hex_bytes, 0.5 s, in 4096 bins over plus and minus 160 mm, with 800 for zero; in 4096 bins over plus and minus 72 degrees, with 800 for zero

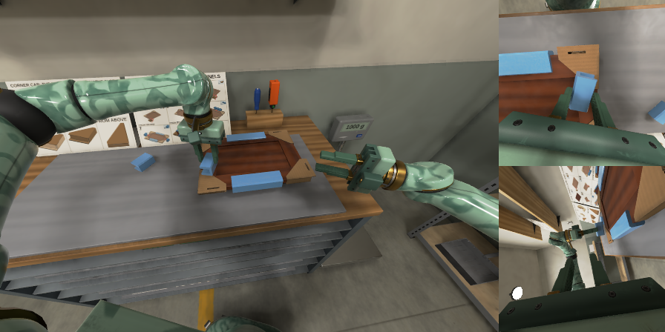R 177 276 290, -95 0 30, 0 100 -1, 30. L -126 345 378, 0 100 -1, -99 0 14, 36. Base. Head 12 45. Camera 493, 0 71 71, 100 0 0

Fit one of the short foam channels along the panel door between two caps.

800800800800800800B9C68A1738068047FE6B7AE5800800800800800
